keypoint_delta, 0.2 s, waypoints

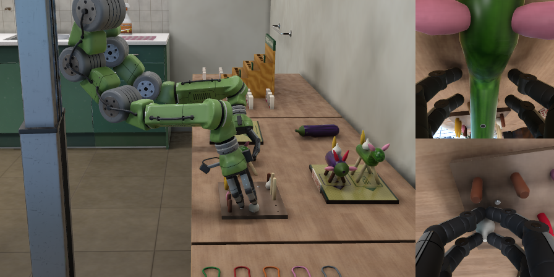R 106 604 1503, 34 94 -3, 8 0 100, 0, tips 18 -5 146, 18 8 146, -18 10 146, -18 -10 147. L 122 617 1930, 11 83 -55, 99 -11 3, 54, tips 19 35 146, 18 -35 147, -18 -34 146, -18 35 146. Base. Camera 646, 0 27 96, 100 0 0

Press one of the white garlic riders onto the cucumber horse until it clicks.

R500492500500500500500500500t500503498i500496498m500494498r500505498 L499496499491500500509499502t500497500i500505500m500505500r500496500 B500500500
